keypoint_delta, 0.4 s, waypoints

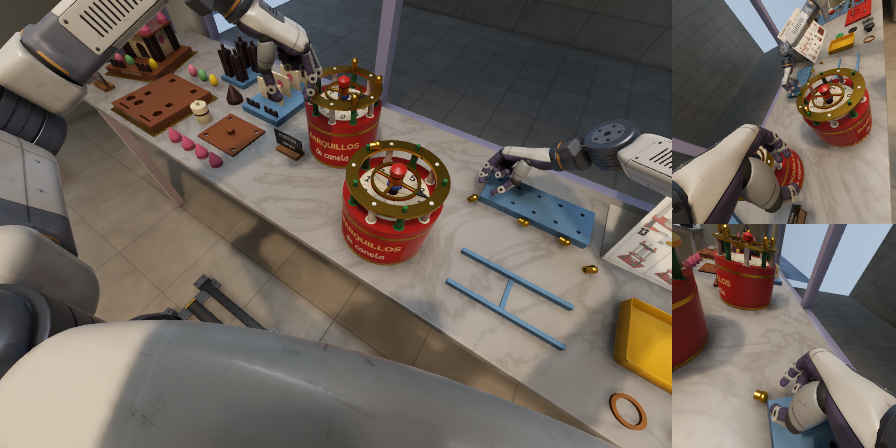R 384 499 442, -34 93 -14, -39 0 92, 16, tips 15 25 124, 15 68 126, 6 43 74, -10 41 66, -21 40 60. L -80 275 467, 0 100 0, -98 0 -17, 37, tips 15 -21 124, 24 -73 126, 6 -73 125, -10 -40 66, -21 -39 59. Camera 547, 0 84 54, 100 0 0

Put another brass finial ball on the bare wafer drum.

R477533491498500505502500493t500504500i500494500m500500500l501500499 L500500500t500500500i500500500m500500500r500500500l500500500
